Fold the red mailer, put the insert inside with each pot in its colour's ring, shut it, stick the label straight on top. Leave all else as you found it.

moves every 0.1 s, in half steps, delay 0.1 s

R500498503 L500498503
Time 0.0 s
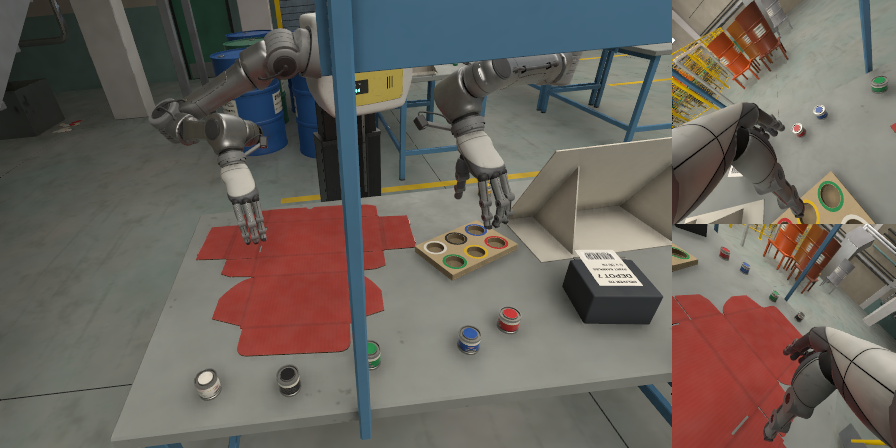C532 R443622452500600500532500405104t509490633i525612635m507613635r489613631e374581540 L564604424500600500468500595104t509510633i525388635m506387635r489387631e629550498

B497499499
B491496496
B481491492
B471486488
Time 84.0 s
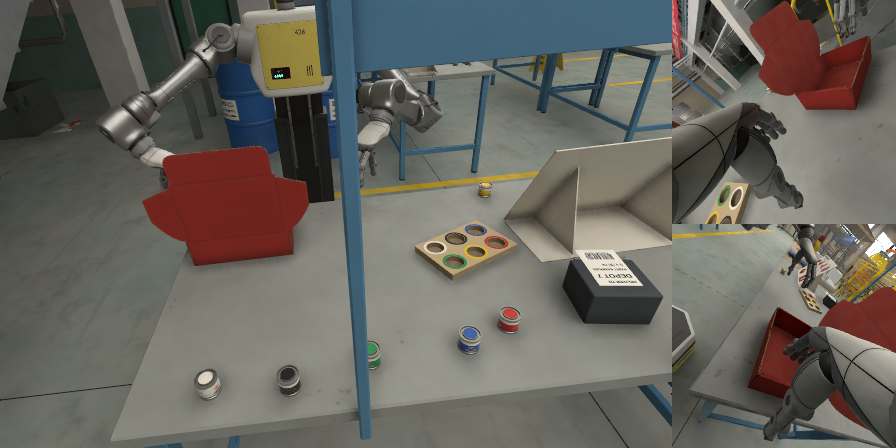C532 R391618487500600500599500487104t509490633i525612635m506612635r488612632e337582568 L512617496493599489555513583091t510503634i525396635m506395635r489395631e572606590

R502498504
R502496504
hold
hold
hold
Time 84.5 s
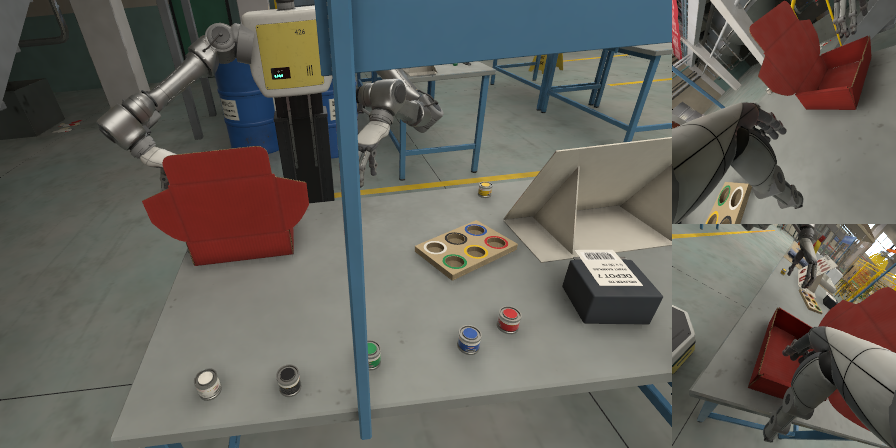C532 R391618487500600500599500488104t509490633i525610636m506612635r488613632e336582568 L512617496493599489555513583091t510503634i525396635m506395635r489395631e572606590

Li500499500
Lt500502500i500497500m500499500r499509500
Lt499505499i500495500m500496500r499534491
Lt499506499i500494500m501493500r500559463
Lt499506499i500495499m501493500r501548445
Lr501522455
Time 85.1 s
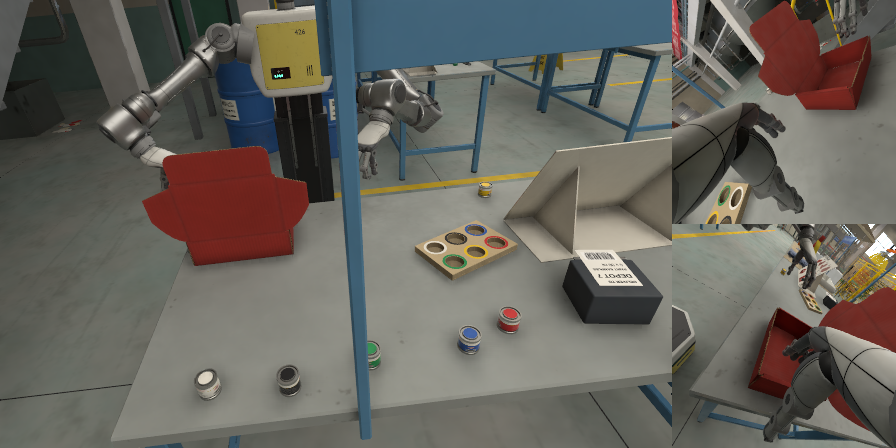C532 R391618487500600500599500488104t509490633i525610636m506612635r488613632e336582568 L512617496493599489555513583103t509508633i525389635m507390635r488447608e572606590

Lt500501500r501503477
Lr501500492
R500498503 Lt500497501m500501500
R491492516497508498500 L519502487500490500500t501494501i501499499m500505500
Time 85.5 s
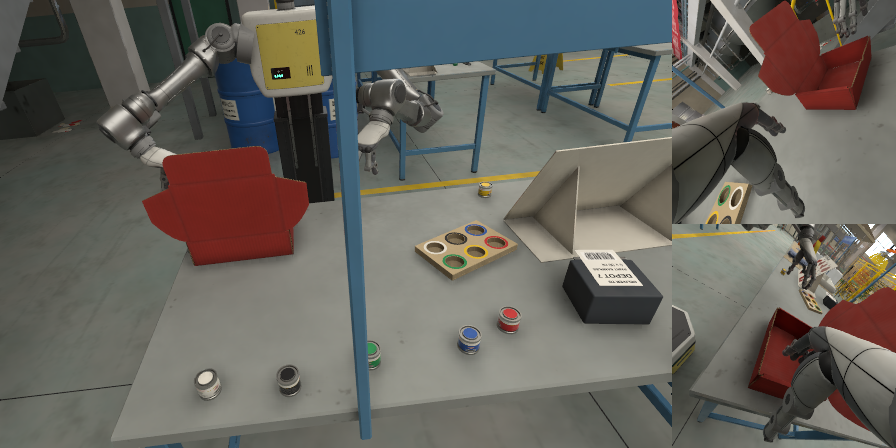C532 R391618487500600500599500488104t509490633i525610636m506612635r488613632e337582568 L512617496493599489555513583104t509510633i525392636m507387635r489457572e572606590

R478482533495522494500 L546508464503474500500t501491500i501503499m500508500
R467476548494530491500 L563512452504466501500t502490500i501505499m500510500
R466476552494532491500 L568514448504464501500t502490500i500506499m500510501
R465476551496532492500 L572516446503462500500t502490500i500507499m500511500
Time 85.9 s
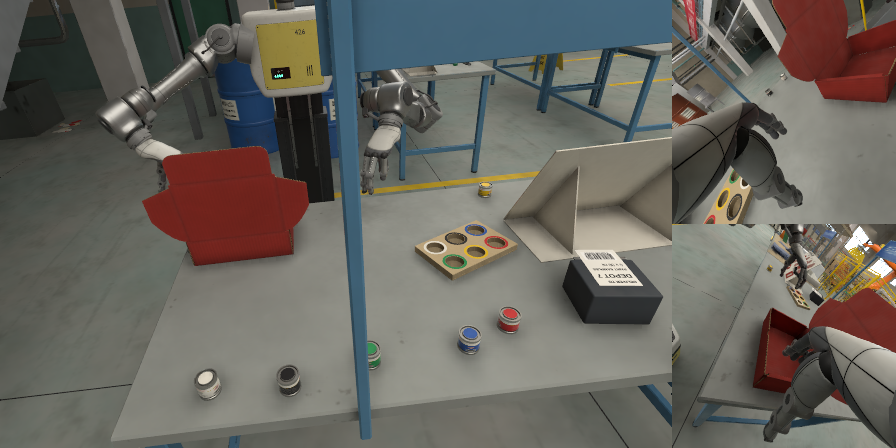C532 R386614494504600496596495472104t509490633i525610636m506612635r488613632e329583577 L522619488494599490539511591086t510499634i526397636m507397635r490457571e571606589

R466476549496532489500 L572516446504462498500t502490500i500508500m500511500
R467476548496532489500e465508578 L572514446504464498500t502489500i500510500m500511500
R466476549494532491500e469508579 L572514446504462498500t501496500i500510500m500506500
R468476551496532492500 L572514446502462497500t501497500i500505500m500505500
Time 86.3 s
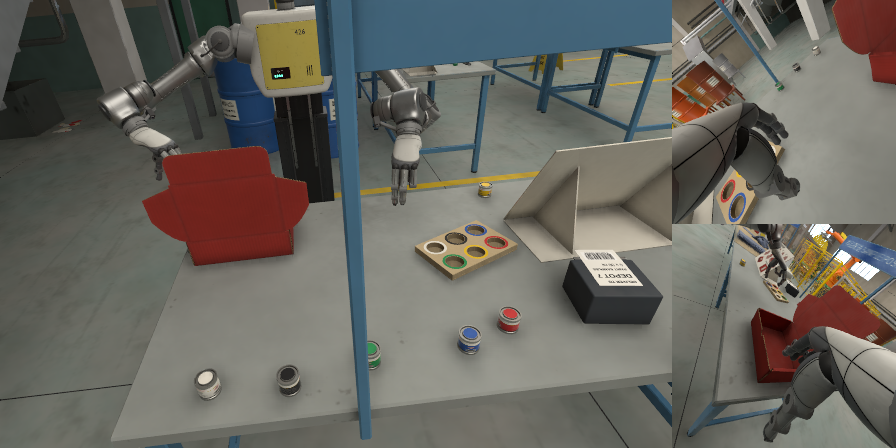C532 R379609504509599491586487450104t509490633i525610636m506612635r488613632e320584595 L537623477497600493513507599061t513486634i526408636m507411635r490457571e569604585

R468476551497532490500 L572514446502462497500t500497500i500504500m500504500
R466476549496532489500 L572514446504462498500t500497500m500502500
R466476549494532491500 L572516446504462498500t501484498i499509499m500508498r500500498
R468476551496532492500 L569514447502464497500t500499500i500502500m500501500r499500500
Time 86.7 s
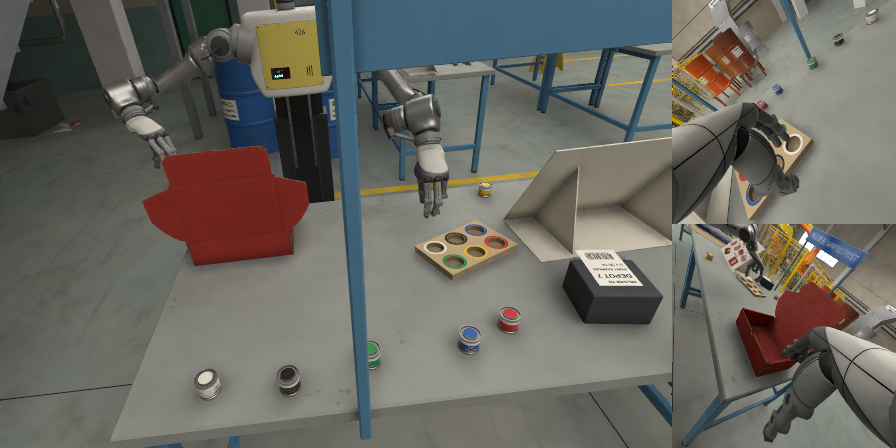C532 R372604514513598484570479432104t509490633i525610636m506612635r488613632e314584613 L552626465498600497486503599053t513483634i526414636m507415635r490457571e564601577

R468478551496532492500 L572514446502464497500t500491499i500505499m500505499r500500499
R474484538496524495500 L572514446501462498500t499507501i500497500m500497501r500500501
R490492517500512497500 L569516447502462497500i500498500
L554512460502472497500
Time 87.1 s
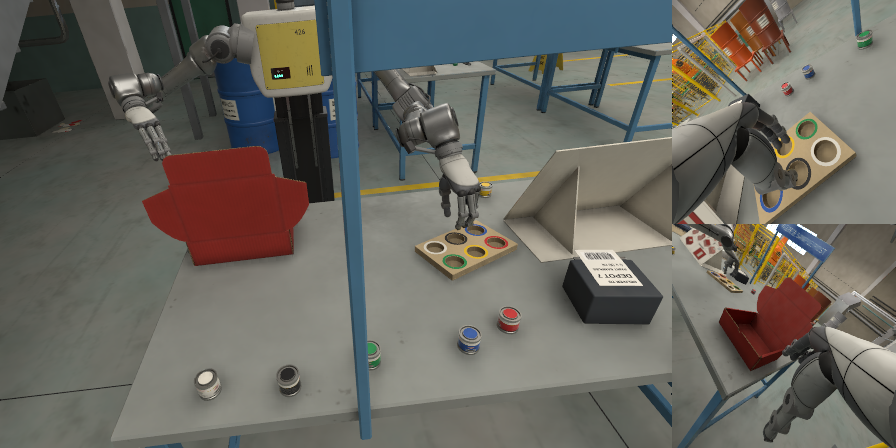C532 R366600523514597478555474420104t509490633i525610636m506612635r488613632e313587629 L567629453499600500460500592045t514478634i525417635m507418635r489457571e558593566

R501498498500500500500 L526504482
R500498503
hold
L501498506498498499500
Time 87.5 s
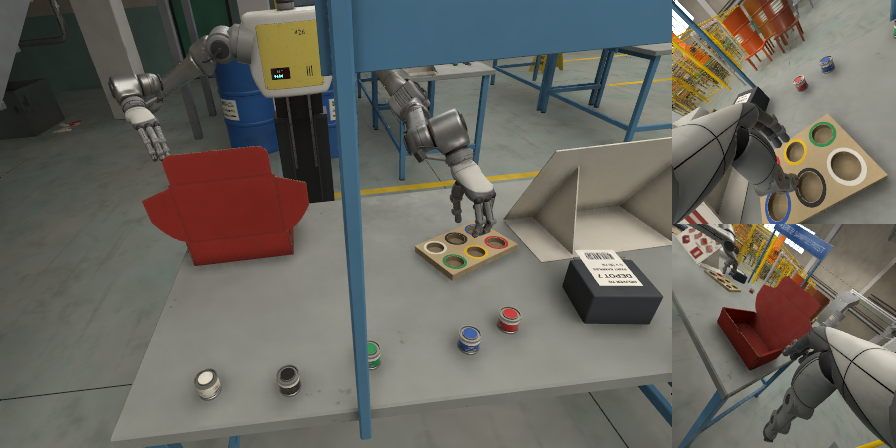C532 R366600522514597478554474420104t509490633i525610636m506612635r488613632e313587630 L571631449500600501452500588051t513483634i525416635m507416635r489457571e553586559

hold
hold
R503498500
hold
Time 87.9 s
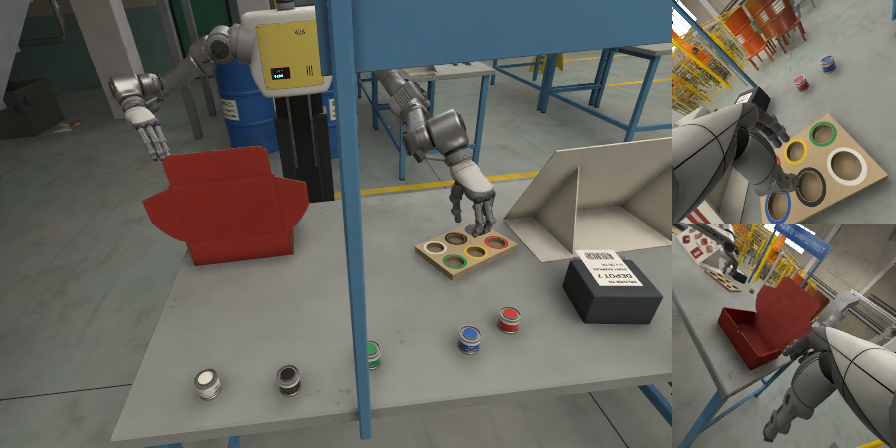C532 R366600522514597478554474420104t509490633i525610636m506612635r488613632e313587630 L571631449501600500452500587051t513483634i525416635m507416635r489457571e553587560

hold
L502502501
L503522500
L501544498500502500500
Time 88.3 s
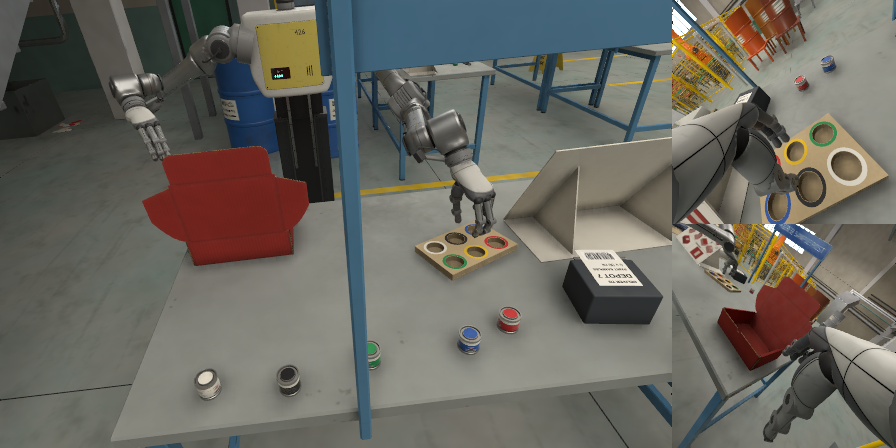C532 R366600522514597478554474420104t509490633i525610636m506612635r488613632e313587629 L572631449501600500451500587051t513483634i525416635m507416635r489457571e553587560

L500548500
L499542502
L502538504
L502534504
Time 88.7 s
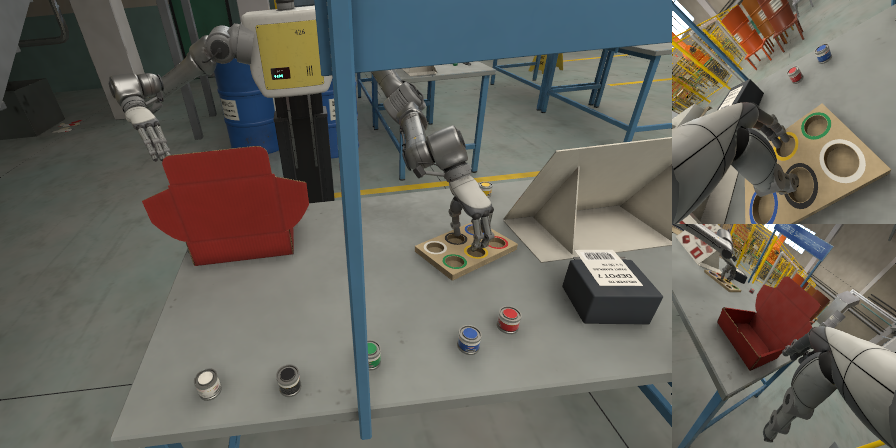C532 R366600522514597478554474420104t509490633i525610636m506612635r488613632e313587629 L572642448501600501452500588051t513483634i525416635m507416635r489457571e550587559

L500520503
hold
hold
hold
L502498504
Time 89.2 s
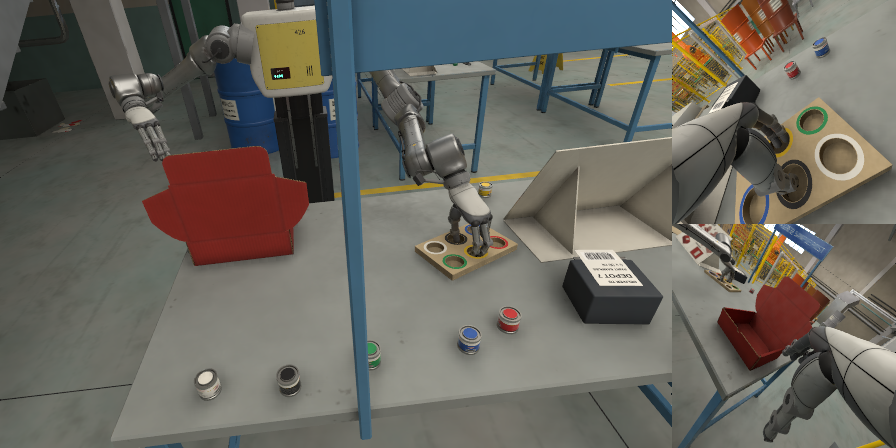C532 R366600522514597478554474420104t509490633i525610636m506612635r488613632e313587629 L572645448501600500452500588051t513483634i525416635m507416635r489457571e548588558

hold
L504498505
hold
L502496507
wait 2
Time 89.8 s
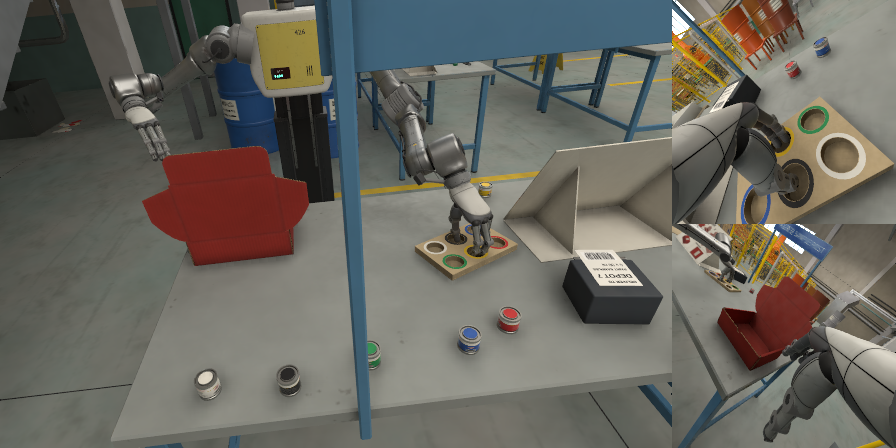C532 R366600522514597478554474420104t509490633i525610636m506612635r488613632e313587629 L572645449501600500452500588051t513483634i525416635m507416635r489457571e549588559

hold
Lt501496500i500503500m500503500
Lt501493500i500506500m500507500
L500498503t502490500i500509500m500510500
Lt502489500i500510500m500511500
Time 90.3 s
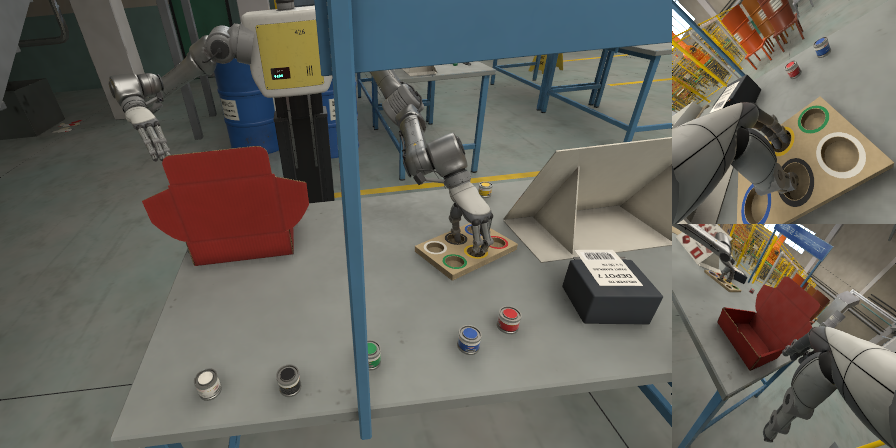C532 R366600522514597478554474420104t509490633i525610636m506612635r488613632e313587629 L572645449501600500452500588045t514479634i525418635m507419635r489457571e549588559

Lt502490500i500511500m500511500
Lt502490500i500511500m500511500
Lt502491500i500511500m500505500
Lt500495498i500501499m499502498r500500499
